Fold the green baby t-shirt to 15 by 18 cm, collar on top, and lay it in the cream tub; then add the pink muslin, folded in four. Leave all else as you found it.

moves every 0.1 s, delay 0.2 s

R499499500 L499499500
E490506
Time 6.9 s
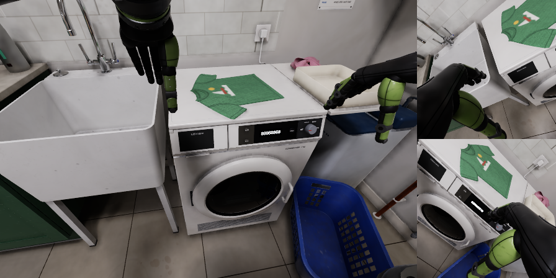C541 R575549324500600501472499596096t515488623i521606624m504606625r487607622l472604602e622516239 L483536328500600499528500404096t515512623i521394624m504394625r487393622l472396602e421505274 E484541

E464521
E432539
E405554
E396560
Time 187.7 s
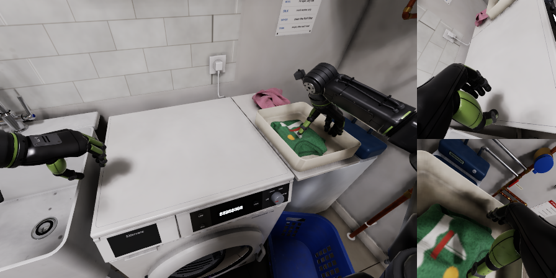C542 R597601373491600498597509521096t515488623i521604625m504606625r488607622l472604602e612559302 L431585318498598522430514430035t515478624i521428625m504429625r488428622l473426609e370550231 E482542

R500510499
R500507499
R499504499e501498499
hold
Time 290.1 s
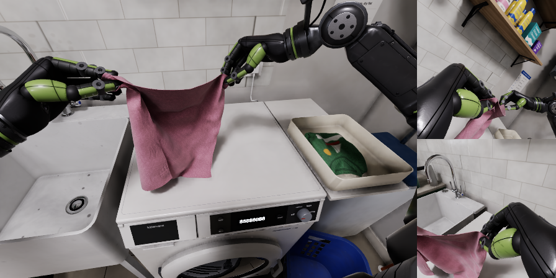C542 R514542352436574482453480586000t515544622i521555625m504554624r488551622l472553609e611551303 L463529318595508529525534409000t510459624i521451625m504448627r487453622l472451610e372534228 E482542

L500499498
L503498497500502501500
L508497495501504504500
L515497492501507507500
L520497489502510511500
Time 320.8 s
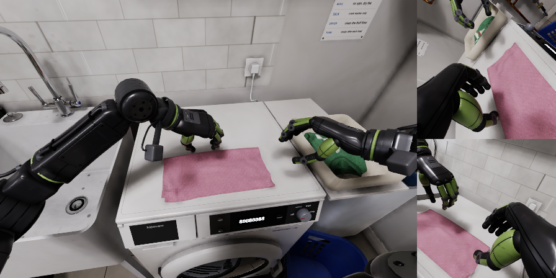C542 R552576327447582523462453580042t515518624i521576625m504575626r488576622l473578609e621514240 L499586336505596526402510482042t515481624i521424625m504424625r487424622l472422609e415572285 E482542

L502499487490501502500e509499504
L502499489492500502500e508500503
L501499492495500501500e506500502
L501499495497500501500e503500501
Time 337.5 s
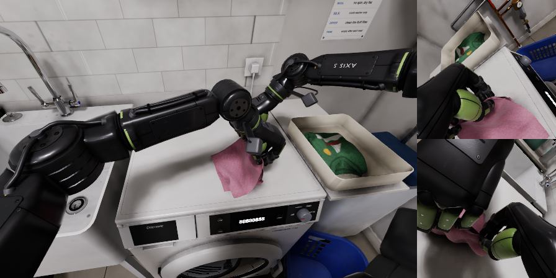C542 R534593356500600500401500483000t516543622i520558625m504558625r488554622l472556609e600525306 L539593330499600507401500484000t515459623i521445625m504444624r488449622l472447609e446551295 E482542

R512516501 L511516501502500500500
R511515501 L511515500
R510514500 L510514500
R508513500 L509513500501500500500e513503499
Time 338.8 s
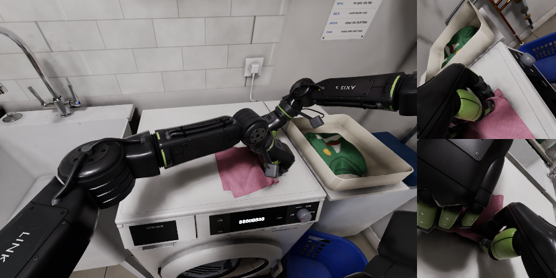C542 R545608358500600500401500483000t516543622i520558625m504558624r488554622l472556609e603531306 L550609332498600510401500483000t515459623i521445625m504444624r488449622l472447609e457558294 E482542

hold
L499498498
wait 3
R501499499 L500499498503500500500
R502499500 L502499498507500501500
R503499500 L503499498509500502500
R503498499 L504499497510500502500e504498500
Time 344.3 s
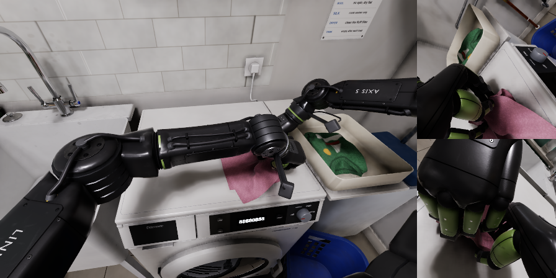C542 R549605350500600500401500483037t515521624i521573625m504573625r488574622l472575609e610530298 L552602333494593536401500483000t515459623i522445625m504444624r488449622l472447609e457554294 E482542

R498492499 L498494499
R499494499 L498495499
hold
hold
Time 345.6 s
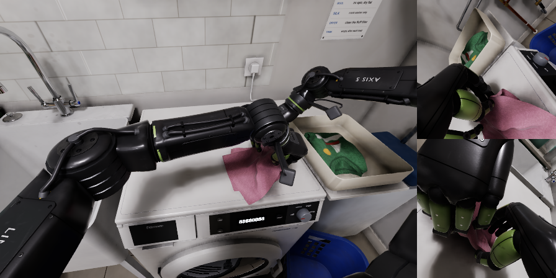C542 R548597352501600497401500483040t514519624i521574625m504574625r488575622l472577609e607527300 L551595332494595531401500483000t515459623i522445625m504444624r488449622l472447609e457552294 E482542

R496479510495500499500 L494484498495500499500e499483499
R496478508495501499500t500499500i500501500m500501500r500501500l500501500 L494483498495500499500e498483498
R497478506496503500500l500501500 L494482498495502499500e501487499
R499478505497505501500t500498500i500501500m500502500r500502500l500502500 L493480498496504500500e501490499
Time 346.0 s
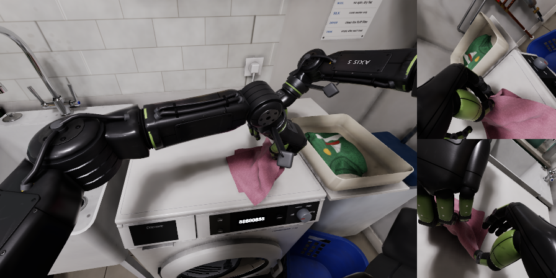C542 R547589357502599489401500483042t515518624i521575625m504575625r488576622l472578609e601524305 L549589332496597523401500483000t515459623i522445625m504444624r488449622l472447609e455545294 E482542

R500476505498507501500i500501500 L493478498496505500500e501487498
R500475504498509501500i500502500 L492477498496505500500e500485497
R500474504497509502500i500501500 L491476497496504500500e501484497
R501474504497509502500t500499500i500501500m500501500r500501500l500501500 L491475497496505500500e501484496
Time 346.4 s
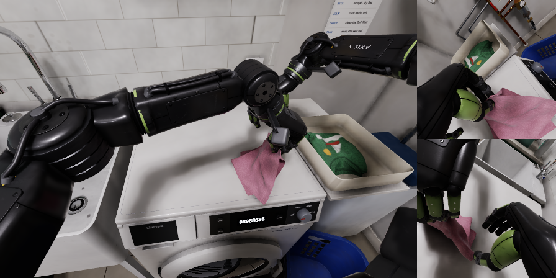C542 R546580360500599484400498490045t515517624i521576625m504577625r488578622l472580609e598522305 L546581332498599516401500488000t515459623i522445625m504444624r488449622l472447609e454539293 E482542

R501474504497510502500i500501500 L491475498495505500500e503485495
R501475503497510502500t500498500i500502500m500501500r500502500l500502500 L491477498495505499500e504487496
R501477502497510502500 L491478497495506499500e504489496
R500479501497510502500m500501500 L490480498495506500500e506490496
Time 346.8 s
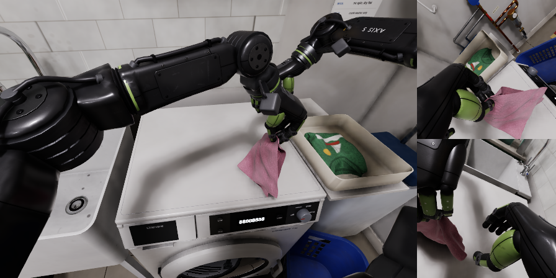C542 R546568362494598480400495505047t515516624i521578625m504578625r487578622l472580609e598519304 L543571331499600510400499495000t515459623i522445625m504444624r488449622l472447609e454531291 E482542

R500482501497510502500 L489484498495506500500
R500484500497510501500 L489487497496506500500
R499487499496509501500 L488489497497507500500
R497489497495508502500t500499500i500501500m500501500r500501500l500501500 L486491497499508500500
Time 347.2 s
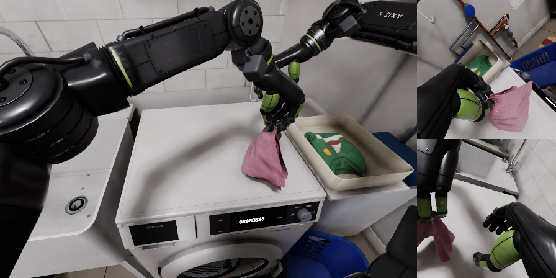C542 R547559363488596477402493521050t515515624i521579625m504579625r487580622l472582609e599516302 L539562331500600502400500504000t515459623i522445625m504444624r488449622l472447609e454527290 E482542

R495490496495508502500 L484492496500510500500e498497499
R493490494495509502500 L482492496500511500500e498493498
R491490492494509502500 L480492495500512500500
R490491491494509502500t500499500 L480493495500512500500
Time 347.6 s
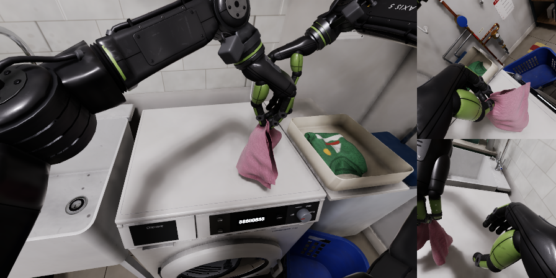C542 R546555363482594472406493534051t515514624i521580625m504580625r487581622l472583609e600515300 L533559330500600500401500517000t515459623i522445625m504444624r488449622l472447609e453527290 E482542

R488491490494509502500 L479494496500512501500
R487491490494509502500i500501500m500501500r500501500l500501500 L478494496500513501500
R487492489494509501500 L478494495500513500500
R486493488495509501500 L478494495500513500500
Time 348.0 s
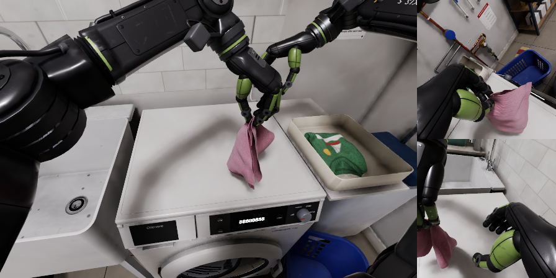C542 R541551359475591466412493548052t515513624i521580625m504580625r487581622l472583609e602512296 L525556328500600500406500535000t515459623i522445625m504444624r488449622l472447609e451526290 E482542

R485493488495508502500 L478494495500512500500
R486493488495508502500t500499500 L480495495500512500500e499497499
R487494488495507502500 L481496496500511500500e499494498
R487495489496506502500 L482496496500510501500e500494497
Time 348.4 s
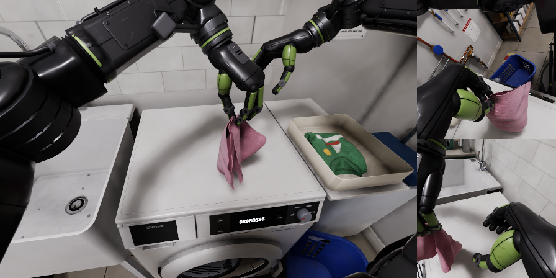C542 R535548355468587462420496559053t515513624i521581625m504581625r487581622l472584609e603510292 L515554327500600500415500553000t515459623i522445625m504444624r488449622l472447609e448527290 E482542

R488496490496506501500 L483497496500509501500e499496498
R490496491497505501500i500501500m500501500r500501500l500501500 L486497496500508500500
R491497492498504501500e498493494 L488497496500507500500
R493498493498503500500e496492494 L491499497500505500500
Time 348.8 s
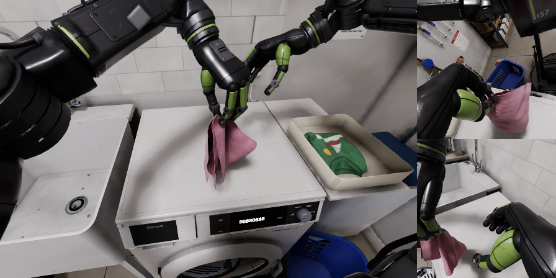C542 R529546350462583460426499568054t515512624i521581625m504581625r487581622l472584609e603507289 L507553326500600500424500565000t515459623i522445625m504444624r488449622l472447609e447525290 E482542

R496498495e497495497 L495499498
L498499498500501500500
hold
hold
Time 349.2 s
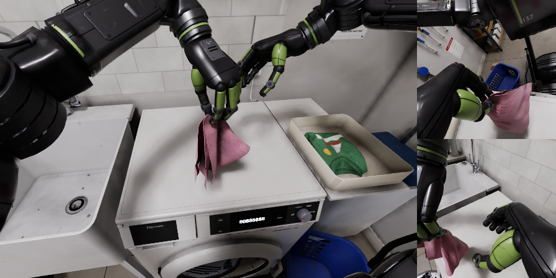C542 R527546348460582459430500571055t515512624i521582625m504582625r487582622l472585609e603504287 L504552325500600500429500571000t515459623i522445625m504444624r488449622l472447609e446525290 E482542

hold
hold
hold
hold
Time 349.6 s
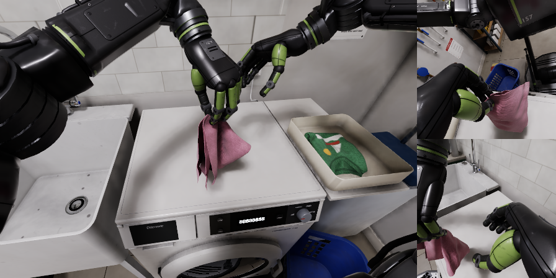C542 R527546348460582459429500571055t515512624i521582625m504582625r487582622l472585609e602504287 L504552325500600499430500571000t515459623i522445625m504444624r488449622l472447609e446525290 E482542

hold
hold
hold
hold
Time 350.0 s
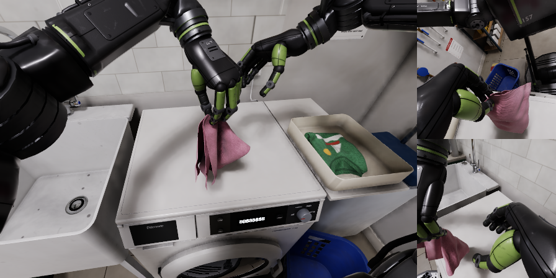C542 R527546348460582459429500571055t515512624i521582625m504582625r487582622l472585609e602504287 L504552325500600500430500571000t515459623i522445625m504444624r488449622l472447609e446525290 E482542

hold
hold
hold
hold
hold
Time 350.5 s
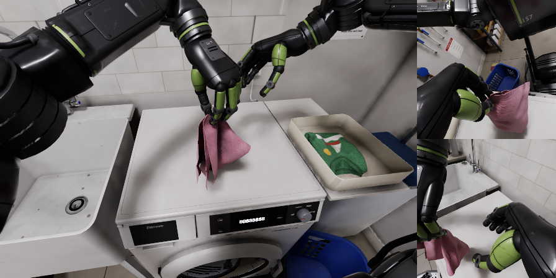C542 R527546348460582459429500571055t515512624i521582625m504582625r487582622l472585609e602504287 L504552325500600500430500571000t515459623i522445625m504444624r488449622l472447609e446525290 E482542

hold
R499500500500501500500 L498498498500497500500
R499501502 L497498497500494500500
R499502503500501501500 L497498497501491500500
R499502503500501501500 L497498497501490500500
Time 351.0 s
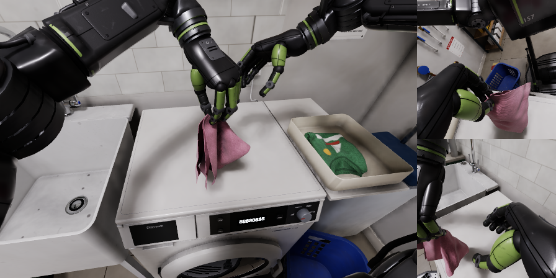C542 R527546349459582460430500571055t515512624i521582625m504582625r487582622l472585609e602504287 L503552325500600499428500569000t515459623i522445625m504444624r488449622l472447609e445525290 E482542

R499503503 L497498497500489500500
R500503504499501500500 L497498496500487499500
R499503503499502501500 L496498496500486499500e479495494
R499503502 L495497496500485500500
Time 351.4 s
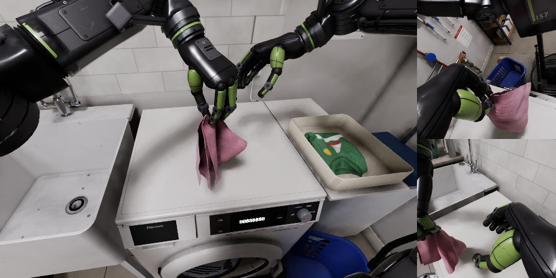C542 R527548351458581460431500572055t515512624i521582625m504582625r487582622l472585609e602505288 L503551324500600500417500556000t515459623i522445625m504444624r488449622l472447609e438524289 E482542

R499503501500501500500 L496497496500484500500
R499503500500501500500 L496498496500484499500
R498504499 L496497496500484499500
R497504498499501501500i500499500l501499500 L495497496500484500500
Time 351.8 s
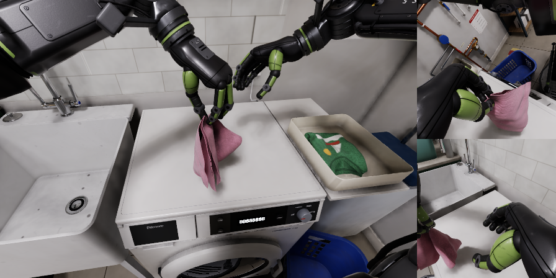C542 R527549352457581460432500574055t515512624i521582625m504582625r487582622l472585609e602506289 L501551323500600500407500536000t515459623i522445625m504444624r488449622l472447609e429522286 E482542

R496504496e499498499 L496498496500484500500e485490490
R495504495500501500500l500499500e498497499 L496498496500484500500
R493504495500502500500 L496497496500485500500
R491505494t500501500m500499500r500499500 L496498497500486500500
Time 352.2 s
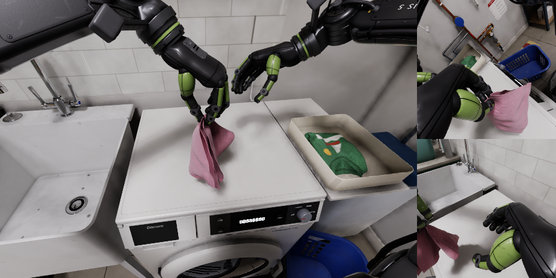C542 R525552352455580459433500574054t515512624i521581625m504582625r487582622l473584609e602506289 L500551322500600500401500511000t515459623i522445625m504444624r488449622l472447609e421519282 E482542

R490505494 L496498497501486500500
R490504493500501500500 L497498497500487500500
R490504493500501501500 L497497497500489500500
R491504493500501501500t500502500i500499500r500499500l500499500 L498498497500491500500
